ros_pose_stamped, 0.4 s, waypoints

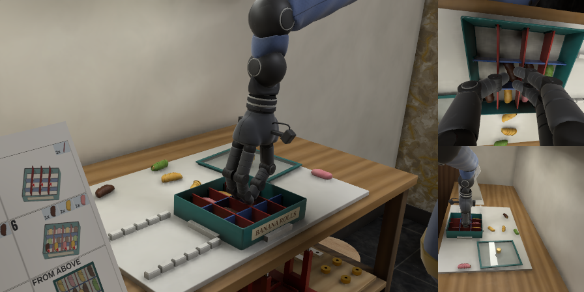R 615 -87 61, 0 10 -99, 0 99 10, 7, tips 0 -15 176, 15 14 178, -15 14 178. Base. Camera -30 718 533, 63 -69 -34, -72 -69 5
pose: {position: {x: 0.6153, y: -0.0867, z: 0.0605}, orientation: {x: 0.000, y: -0.999, z: -0.051, w: 0.000}}
gripper: {position: 0.0067}
thumb: {thumb_x: 0.0000, thumb_y: -0.0153, thumb_z: 0.1762}
index: {index_x: 0.0152, index_y: 0.0140, index_z: 0.1782}
middle: {middle_x: -0.0152, middle_y: 0.0138, middle_z: 0.1782}
base: {forward: 0.0000, left: 0.0000, turn_left: 0.000}

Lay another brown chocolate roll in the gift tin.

pose: {position: {x: 0.6149, y: -0.0872, z: 0.0809}, orientation: {x: 0.000, y: -0.999, z: -0.050, w: 0.001}}
gripper: {position: 0.0353}
thumb: {thumb_x: 0.0000, thumb_y: -0.0308, thumb_z: 0.1799}
index: {index_x: 0.0152, index_y: 0.0252, index_z: 0.1803}
middle: {middle_x: -0.0152, middle_y: 0.0259, middle_z: 0.1804}
